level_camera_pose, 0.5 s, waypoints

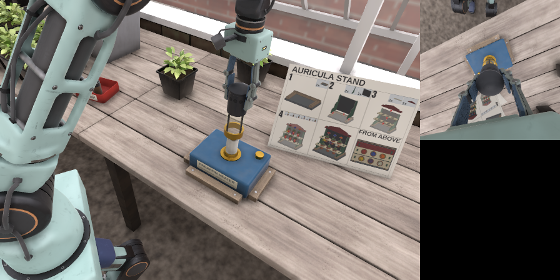R 96 407 610, -1 100 0, -73 -1 68, 56. Base. Camera 697, 3 68 73, 100 -5 0
R524602402499600500427499568056 B500500500

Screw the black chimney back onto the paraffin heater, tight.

R524614402499600500427499569040
